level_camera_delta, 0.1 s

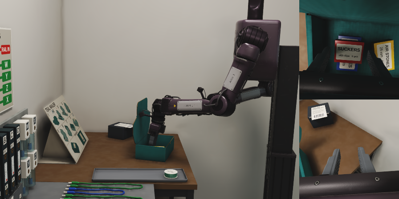R 220 411 2061, -65 50 57, 65 0 76, 34. L 28 528 1812, -18 98 5, 25 0 97, 72. Base. Camera 589, 0 16 99, 100 -3 0

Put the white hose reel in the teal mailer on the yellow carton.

R501500500 L504458493500500500500 B500500500
